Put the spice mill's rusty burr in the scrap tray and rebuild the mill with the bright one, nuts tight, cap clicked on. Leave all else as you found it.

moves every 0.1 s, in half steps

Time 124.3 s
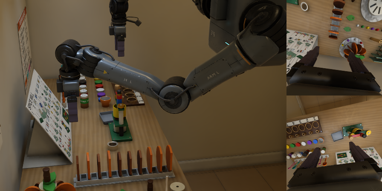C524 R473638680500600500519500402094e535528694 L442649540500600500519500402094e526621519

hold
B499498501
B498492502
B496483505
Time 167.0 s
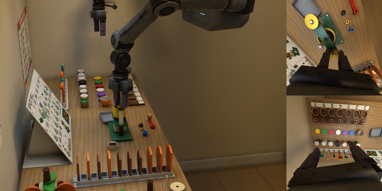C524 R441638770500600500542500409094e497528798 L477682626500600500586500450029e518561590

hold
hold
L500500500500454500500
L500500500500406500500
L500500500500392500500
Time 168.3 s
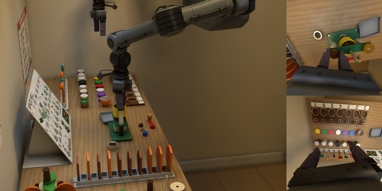C524 R441638770500600500542500409094e497528798 L478682626500600500508500600029e524579581

L500500500501392502500
L500500500500392500500e509524495
L500500500502392499500
L500500500502392499500e508518497
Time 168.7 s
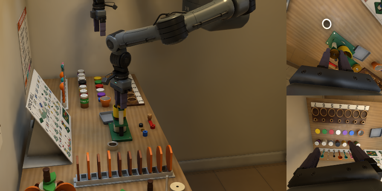C524 R441638770500600500542500409094e498528798 L478682626500600500432500573029e526586580

L500500500500392500500e503502498
L500500500501390502500e500496497
L500500500501390502500e502498496
L500500500500392500500e502500499
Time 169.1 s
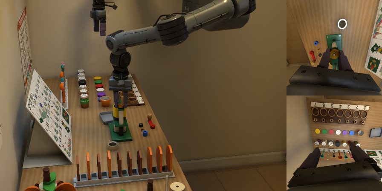C524 R441638770500600500542500409094e498528798 L478682626500600500400500498029e526586580

L502500499500392500500e503504498
L502500499500392500500e502502499
L502500499500392500500e502502499
L502500499500390500500e502500499
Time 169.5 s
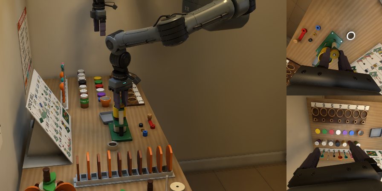C524 R441638770500600500542500409094e498528798 L477682626500600500426500433029e527586580

L502500499500390500500e500502500
L502500499500392500500e499494498
L500500500500400500510
L500500500500436500500e503502498
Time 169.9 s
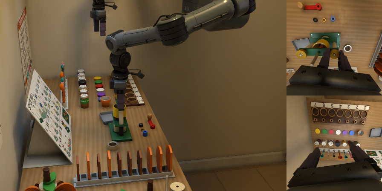C524 R441638769500600500542500409094e498528798 L477682626500600500508500400029e527587580

hold
hold
hold
hold
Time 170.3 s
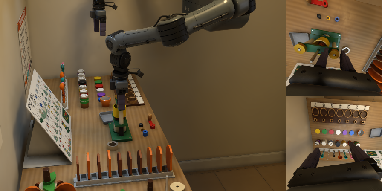C524 R441638769500600500542500409094e498528798 L478682626500600500518500402039e527586579

L500500500500546500500
L500500500500592500500
L500500500500608500500
L500500500500608500500e489468506
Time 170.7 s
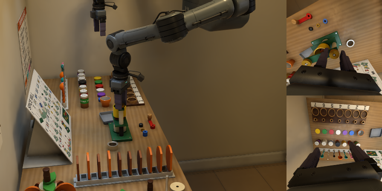C524 R441638770500600500542500409094e498528798 L478682626500600500454500411039e526583580

L500500500500608500500
L500498500500608500500
L501500502500610500500
L500500500498610501500e487464513
